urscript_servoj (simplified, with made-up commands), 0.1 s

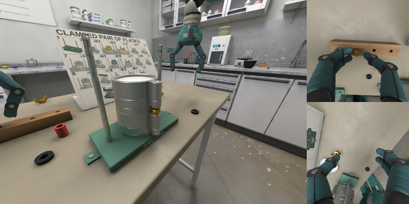R joints 97 87 -78 92 -78 85 -17, 501 -404 127, 1 1 -100, -74 -68 -2, 88, tips 0 -53 145, 12 52 147, -12 52 147. L joints 102 54 -82 92 -85 81 -16, 521 144 61, 0 0 -100, 25 -97 0, 26, tips 0 22 145, 12 -21 146, -12 -21 146. Torso joints 449. Base. Head -32 24. Camera 184 -48 175, 78 -48 -41, -52 -85 0
right: servoj([1.6891, 1.5231, -1.3629, 1.5976, -1.3619, 1.4913, -0.2926])
right: rq_move(77)
right: set_thumb([0.000, -0.053, 0.145])
right: set_index([0.012, 0.052, 0.147])
right: set_middle([-0.012, 0.052, 0.147])
left: servoj([1.7780, 0.9478, -1.4397, 1.6089, -1.4758, 1.4184, -0.2876])
left: rq_move(202)
left: set_thumb([0.000, 0.022, 0.145])
left: set_index([0.012, -0.021, 0.146])
left: set_middle([-0.012, -0.021, 0.146])
set_torso([0.449])
set_base([0.000, 0.000, 0.0000])
set_head([-0.5520, 0.4224])

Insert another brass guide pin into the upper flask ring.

right: rq_move(78)
right: set_thumb([0.000, -0.053, 0.146])
right: set_index([0.012, 0.051, 0.147])
left: servoj([1.7777, 0.9460, -1.4393, 1.6018, -1.4754, 1.4192, -0.2926])
left: set_index([0.012, -0.021, 0.147])
left: set_middle([-0.012, -0.021, 0.147])
